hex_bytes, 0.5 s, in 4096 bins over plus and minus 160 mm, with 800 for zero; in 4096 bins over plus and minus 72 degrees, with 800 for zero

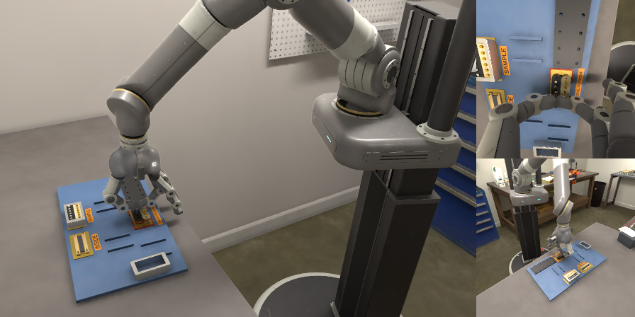R -221 641 840, -5 100 -2, 91 5 42, 0, tips 0 -11 158, 30 95 176, 0 9 160, -30 95 176. Base. Camera 1566, 2 51 86, 100 -4 0

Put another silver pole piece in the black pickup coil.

7FD7F88B87558047FFFFF8008387D08008008008007A07B9800800800800800800
